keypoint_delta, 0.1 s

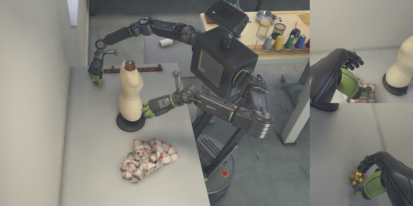R -275 1480 1493, 0 100 -2, -28 -2 -96, 39, tips 15 20 124, 24 74 125, 6 74 125, -10 40 66, -21 39 59. L 43 1155 1009, -20 85 48, 93 1 37, 59, tips 15 -9 124, 21 -84 126, 4 -84 126, -13 -84 121, -28 -86 109. Base. Camera 1509, 3 75 67, 100 -4 0

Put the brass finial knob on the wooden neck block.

R501501499497499494501499508t500503500i500496500m500496500r500501500l500500501 L500500500504500502496500499i500500500m500500500r500501500 B500500500
